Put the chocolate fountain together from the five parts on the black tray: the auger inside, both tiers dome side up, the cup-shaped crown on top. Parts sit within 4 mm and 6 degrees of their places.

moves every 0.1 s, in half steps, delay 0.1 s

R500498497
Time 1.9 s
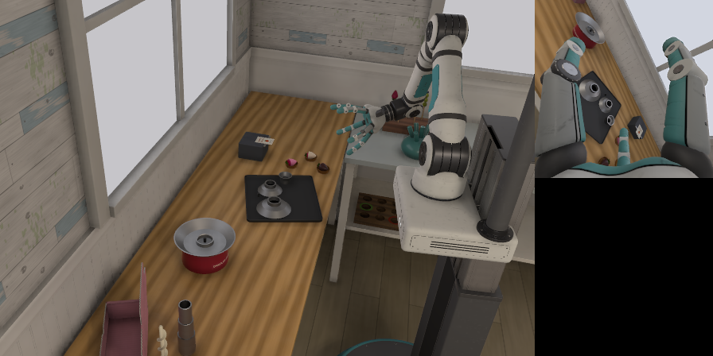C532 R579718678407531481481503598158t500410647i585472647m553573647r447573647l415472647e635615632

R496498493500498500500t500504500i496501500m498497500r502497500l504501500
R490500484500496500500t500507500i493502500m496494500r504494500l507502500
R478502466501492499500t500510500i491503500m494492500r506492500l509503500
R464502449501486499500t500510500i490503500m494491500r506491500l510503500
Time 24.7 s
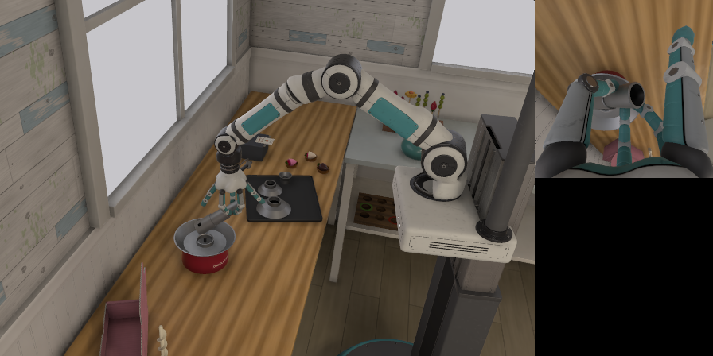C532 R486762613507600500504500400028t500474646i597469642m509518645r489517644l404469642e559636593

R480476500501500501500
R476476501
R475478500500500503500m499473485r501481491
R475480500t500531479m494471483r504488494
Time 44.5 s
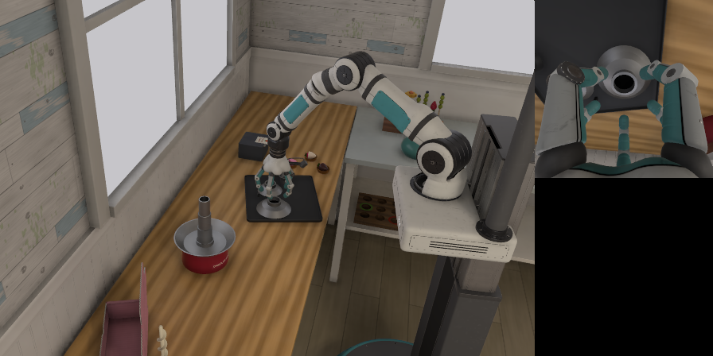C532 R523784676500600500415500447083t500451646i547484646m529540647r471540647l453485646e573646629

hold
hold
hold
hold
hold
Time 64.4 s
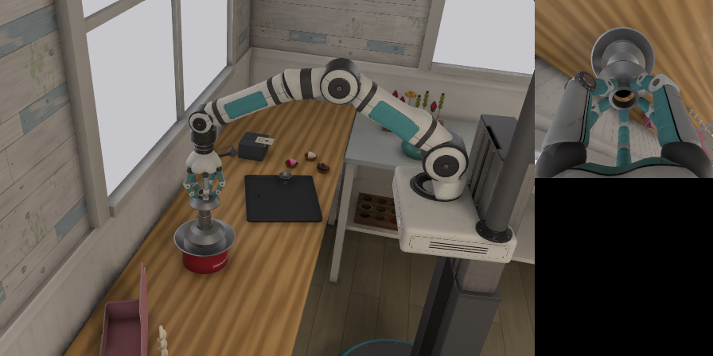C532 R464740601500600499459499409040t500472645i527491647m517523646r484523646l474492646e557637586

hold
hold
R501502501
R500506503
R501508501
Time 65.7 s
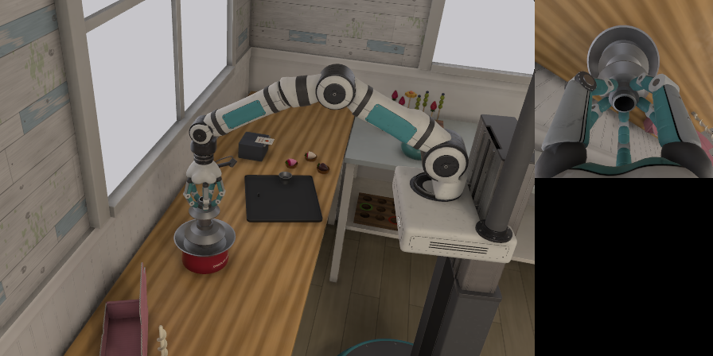C532 R464750601500600498459499409040t500472645i527491647m517523646r484523646l474492646e555641587

R503526500
R503518500
R501508501
R501502501
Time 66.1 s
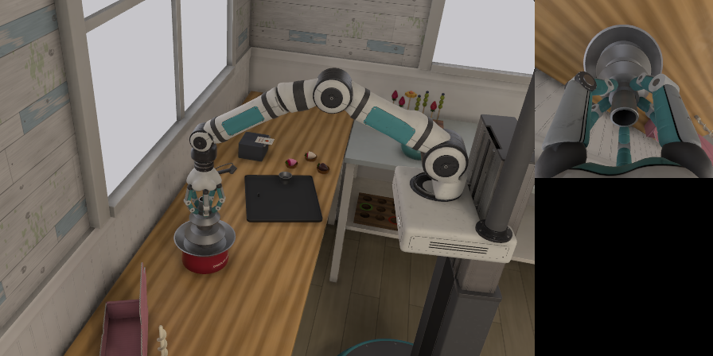C532 R464755601500600498459499409040t500472645i527491647m517523646r484523646l474492647e553644587

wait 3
Rt500512495i479510490m491486493r509487493l520507491
Rt500497502i502503501m498496500r502497500l497499501
Rt500468507i542489505m515519506r485520506l451484504
Rt500445503i576475490m531543502r468544502l429476494
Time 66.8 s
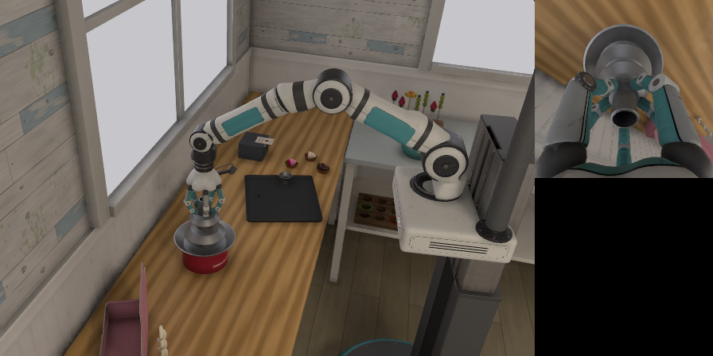C532 R464756601500600498459499409042t500472646i528491647m517524647r484524647l473492647e553644587

Rt500447499i579472480m533546499r466546499l427476484
Rt500466495l454485480
Rt500486496i522492484m512517495r488516495l478493486
Ri508497493l486495489
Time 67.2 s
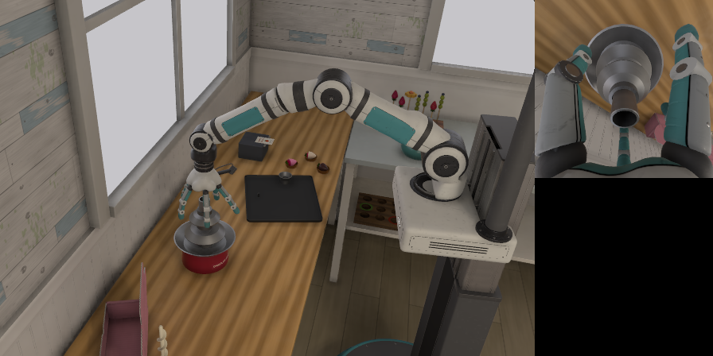C532 R464755601500600498459499409149t500416649i605466636m548565649r452566649l401468640e553644587

Rt500497499l492497494
hold
R504494501t500509500m498498500r501498500
R504484501t500513500m496495500r504495500
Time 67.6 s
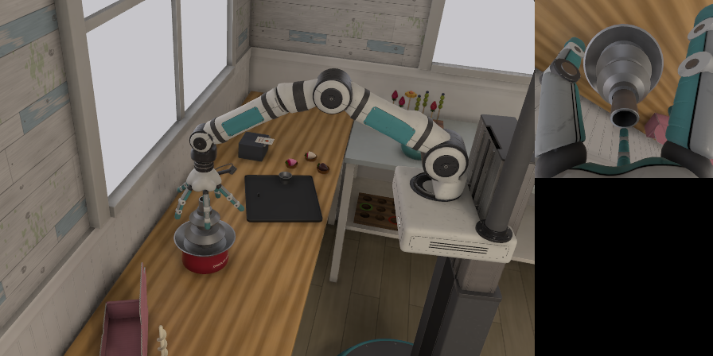C532 R464755601500600498459499409158t500410647i613463629m553572647r448572647l387463629e553644587

R501468501m494492500r505492500
R501450501t500508499m494492499r506492499
R501436501t500506499m494492499r506492499
R504432501t500505500m494492499r506492499
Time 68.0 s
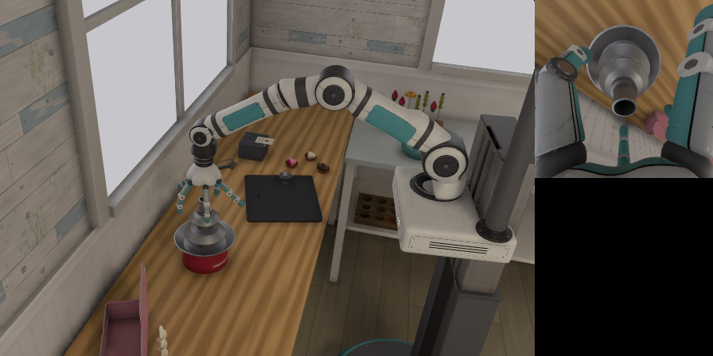C532 R464749601500600499459499409142t500423647i613463629m547565647r453565647l389464631e555641587

R503442500t500505500m498497500r502497500
R501460501t500504500m497496500r503496500
R501478501t500497500
Rt500503501i498501502m494492500r506491500l501500500
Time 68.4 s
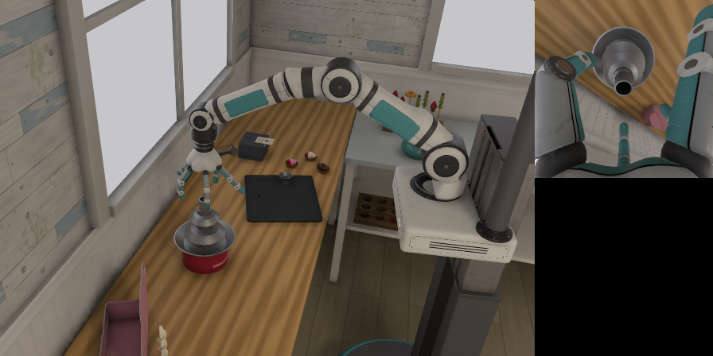C532 R464737601500600499459499409127t500430647i613463629m542558647r458558647l389464631e558636587

Rt500498500i500501500m499499500r501499500l498499498
Rt500503500
Ri501500499l497499497
Rt500502500m501501500r499501500l498499498 B501504500
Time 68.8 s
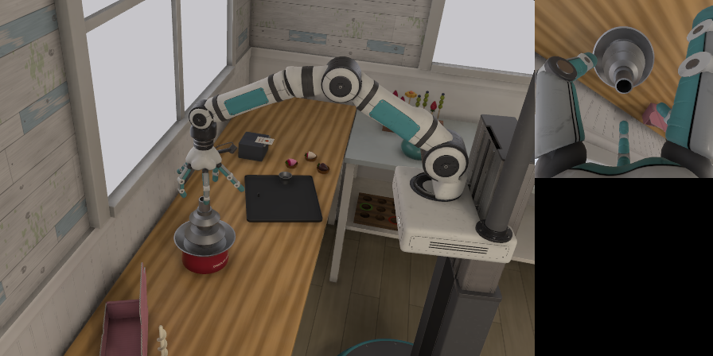C532 R464737601500600498459499409121t500429647i612464630m540554647r461554647l389464631e558636587

B505515500
Rl498499498 B510530500
Rl498500498 B514543500
Rl499500499 B516550500
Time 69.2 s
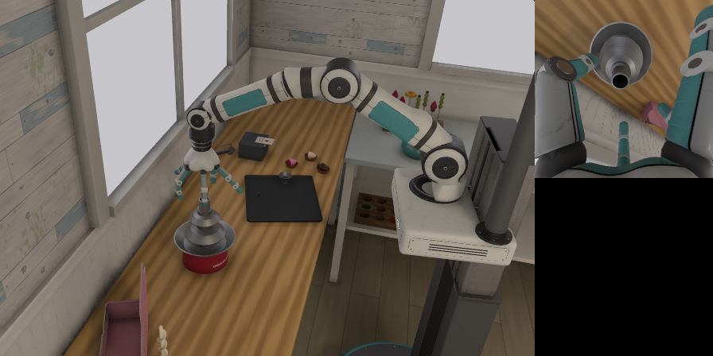C532 R462736597500600498459498409121t500431647i613464629m540555647r460555647l388463630e555636581

B516550500
B513543500
Rl498499498 B510531500
B505516500
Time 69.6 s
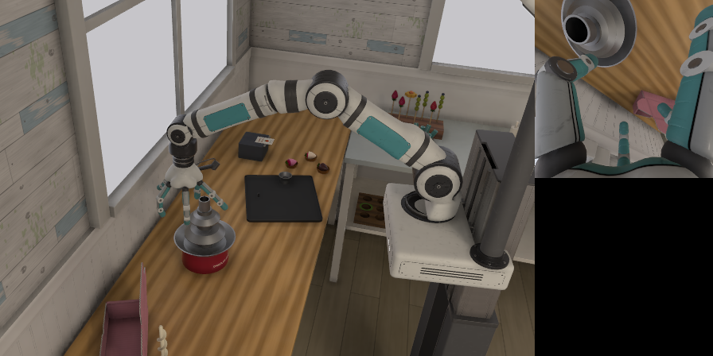C532 R452737574500600499459499409121t500431647i613464629m540555647r460555647l389464631e546636560

hold
Rl499500499
hold
hold
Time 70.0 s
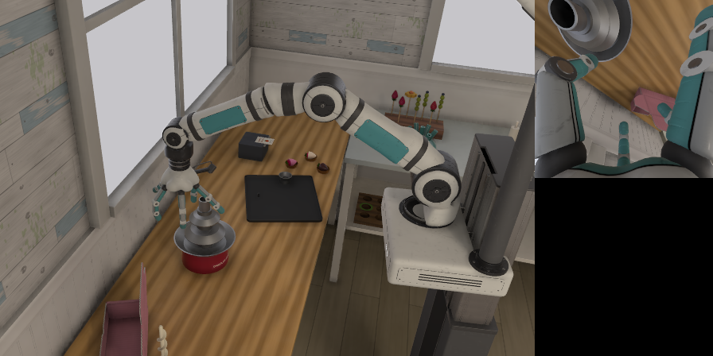C532 R451736572500600498459498409121t500431647i613464629m540555647r460555647l387463629e544635557

hold
hold
hold
hold
